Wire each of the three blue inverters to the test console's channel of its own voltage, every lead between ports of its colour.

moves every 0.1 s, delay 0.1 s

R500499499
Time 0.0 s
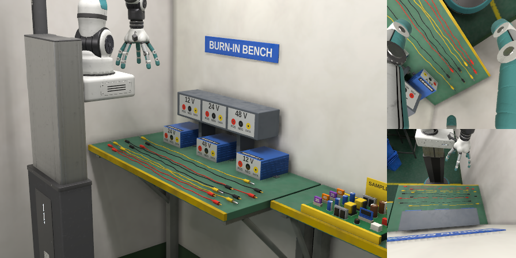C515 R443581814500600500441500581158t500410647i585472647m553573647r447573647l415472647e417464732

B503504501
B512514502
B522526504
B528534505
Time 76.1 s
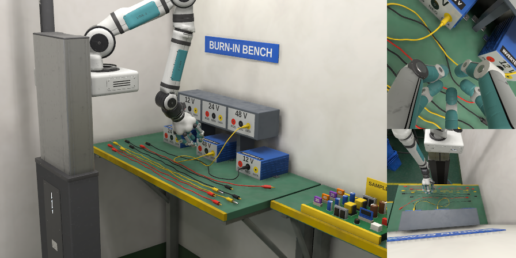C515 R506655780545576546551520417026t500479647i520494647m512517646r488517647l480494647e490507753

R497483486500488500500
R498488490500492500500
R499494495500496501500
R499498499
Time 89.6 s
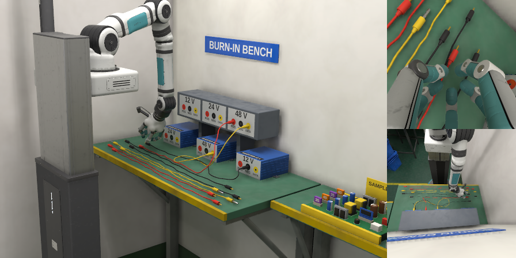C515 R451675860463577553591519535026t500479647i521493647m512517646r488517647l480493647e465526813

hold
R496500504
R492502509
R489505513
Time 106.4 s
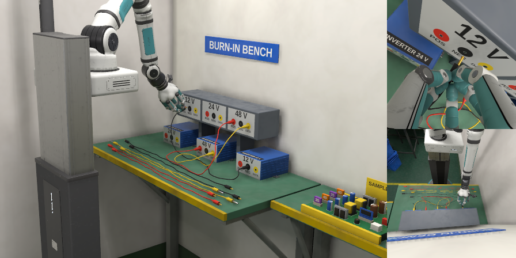C515 R490641866552576538536520409009t500488647i512496646m507509646r493511647l488495646e442497809

Rt500501500i499501500m499500500r500499500l500501500
R500499498t500503499i497501499m498497499r502496498l504502498
Ri496501498m498497498
R501499498498501502500t500503498
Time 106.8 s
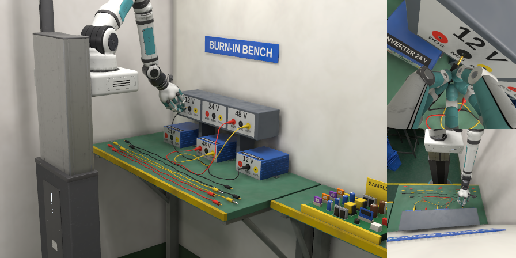C515 R490641866552576538536520409008t500489647i511496646m506509646r493511647l488496647e443497809

R501499498496502505500t500500501i499500501m500500501r501498500l502501500
R502499498494502508500t500500501m500500501l502502500
R502499499493502510500l503502500
R502499499494502509500t500501499l502501499
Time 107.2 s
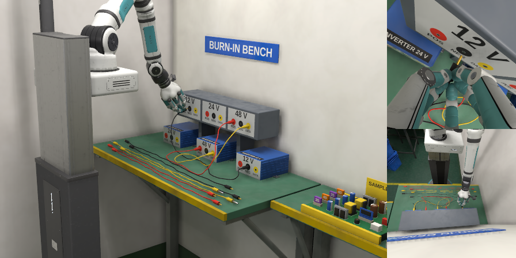C515 R490641865546583531532517407009t500488648i512496648m507510647r493511648l488496647e443496808

R501499499496502507500l503501499
R500499499497501505500r501497498
Rl503502498
hold
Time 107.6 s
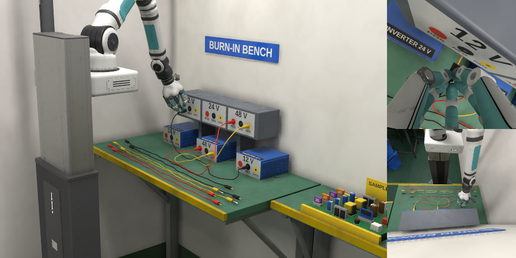C515 R491641865538589524528514405009t500488647i512496648m507510647r493511648l488496648e445496807

Rr501496498l504502498
Rl504502498
Rr502496498
Rr502495498
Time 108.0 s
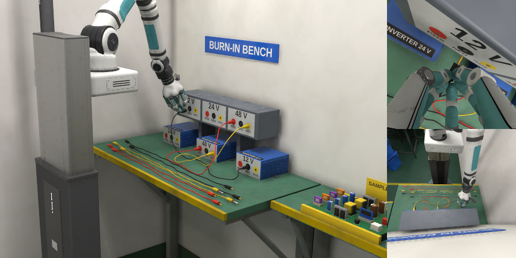C515 R491641865538589524528514405009t500488647i512496648m507510647r493511647l488496648e445496806

R501499498l504503497
Rr502495497l505503497
R500499498
Rr502494497l505504497
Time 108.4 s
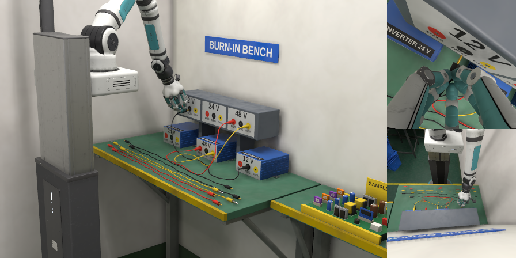C515 R491641865539589524528514405008t500488647i512496648m507510647r493510647l489495647e445496806

hold
R500499498501500499500
R500497498502499497500
R499496498503497496500r501493497
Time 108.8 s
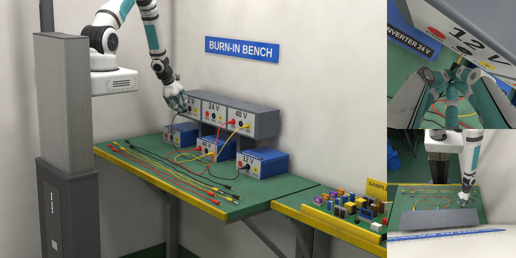C515 R491641865540588525529514405008t500488647i512496648m507510647r494510647l489495647e445496806

R498497499503498497500l506505496
R500499500r501493496
hold
R502499500
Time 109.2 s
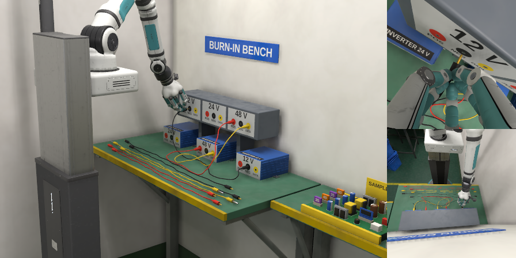C515 R491641866542586529531516406008t500488647i512496648m507510647r494510647l489495647e445495806

R502498500r501492496l506506496
R503499500
R504500500502500496500
R505500501504500493500
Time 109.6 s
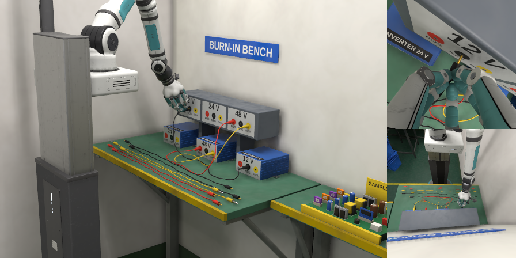C515 R492641866543586529531516406008t500488647i512496648m507510647r494510647l489495647e445496806

R504498503506500492500r501491496l507507495
R505497504507500491500
R507497504
R508496505502500498500r502490495l510506494
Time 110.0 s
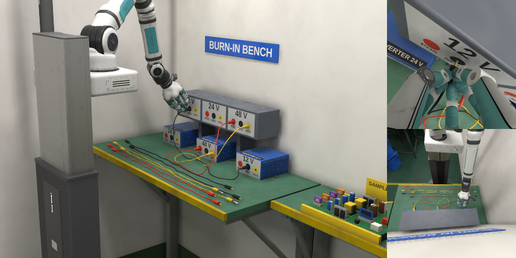C515 R494640867552578535534519408009t500488647i512496648m507510647r493511647l487496648e444498809

R510495506r503489495l511506494
R511495507r504488494l513505493
R511495507r505487493
Rr507486492l517504491
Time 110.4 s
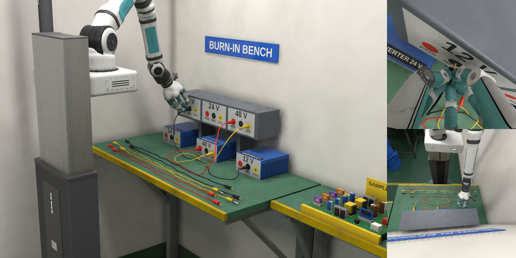C515 R495639868551578535534519408011t500488647i511496648m507510647r489512649l482498649e445498808

Rr509486491l519504490
R509498506r510485491l521504490
Rr511484490l522504489
R511497507l523503488
R511497507r510485490l522505488
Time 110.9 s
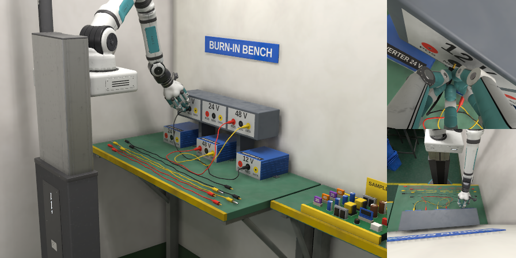C515 R495639868551578535534519408010t500488647i511496648m506510647r491511648l484496649e445498808

R510497505l520507488
R511497506r508486490l521507487
Rl521508487
R511497506r508485490
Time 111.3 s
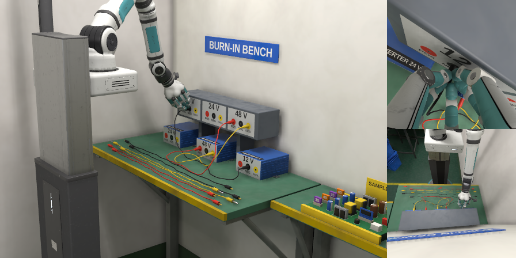C515 R496639869551578535534519408008t500488647i512496648m507510647r493510647l487495648e445498808

Rl522508486
Rl523508485
R510497505t500499499i501500499m501501499r508486489l521508485
R508498503t500495500i504499499m503504500r505490490l518507486
R505500501t500492500i507498499m505506499r502493490l514506486
R501501499t500492500i507498500m504506500r500496491l511506487
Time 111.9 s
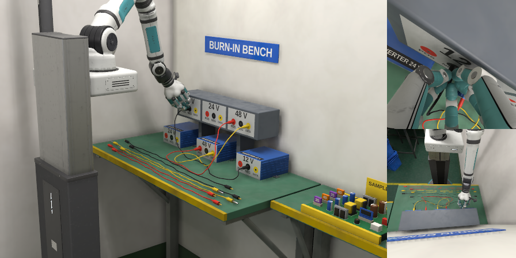C515 R496639869551578535534519408010t500487647i513496647m508511647r493510646l486494648e445498808

R498501497r498498494l510506488
R495500494i505498501r495505502l508506490
R492498492500499499500i505498501r494509508l498502500
R488491493500497500500i502499500r495507507l489498508
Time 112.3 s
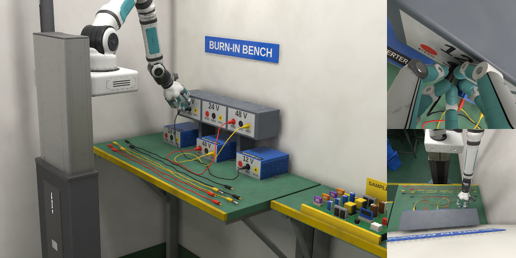C515 R495640868553577536534520408019t500479647i518494646m512516647r493509639l494496637e445498809

R485486495500494500500l487496510
R480488497500490500500r498503502l490497507
R476492499500486500500l495498503
R475496502500483500500
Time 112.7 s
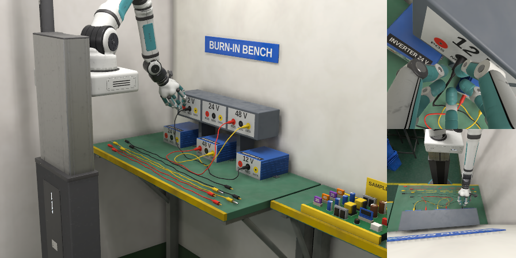C515 R488636867549577541542520412025t500479647i520494646m512517647r488516646l482494646e442493806

R475501503500482500500
R476504503501482500500
R477506504501482500500
R477507504500482500500
